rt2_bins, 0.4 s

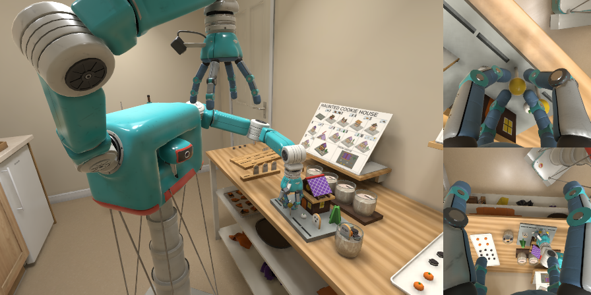R 372 -194 531, 0 0 -100, 0 100 0, 126, tips 0 -73 123, 72 0 123, 0 72 123, -72 0 123. L 503 159 66, 0 -1 -100, -79 -61 0, 26, tips 0 20 123, 19 0 123, 0 -20 122, -21 0 123. Base. Camera 549 -662 598, -35 88 -33, 93 35 -5

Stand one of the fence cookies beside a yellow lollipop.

0 128 128 128 128 128 128 0 128 128 128 128 128 128 128 128 128 128 128 128 128 127 132 128 128 128 195 128 129 128 129 128 128 128 128 128 128 128 128 128 128 128
